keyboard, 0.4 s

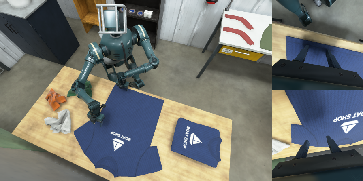R -321 1007 251, -12 94 -33, 94 0 -34, 59. L -148 1117 610, 0 100 -1, 94 0 -35, 59. Base. Camera 1936, -2 88 47, 100 3 0

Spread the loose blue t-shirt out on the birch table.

L> f5
